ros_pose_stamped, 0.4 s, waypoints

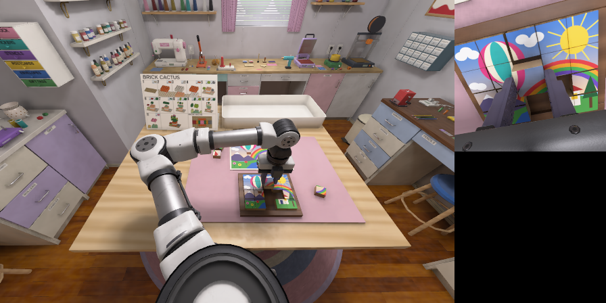R 584 -186 77, 0 0 -100, -7 -100 0, 35. Base. Camera 251 -5 576, 70 -5 -71, -7 -100 0
pose: {position: {x: 0.5839, y: -0.1864, z: 0.0769}, orientation: {x: -0.999, y: 0.036, z: 0.002, w: 0.002}}
gripper: {position: 0.0351}
base: {forward: 0.0000, left: 0.0000, turn_left: 0.000}

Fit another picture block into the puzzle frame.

pose: {position: {x: 0.5838, y: -0.1864, z: 0.0688}, orientation: {x: -0.999, y: 0.036, z: 0.002, w: 0.002}}
gripper: {position: 0.0301}
base: {forward: 0.0000, left: -0.0002, turn_left: 0.000}
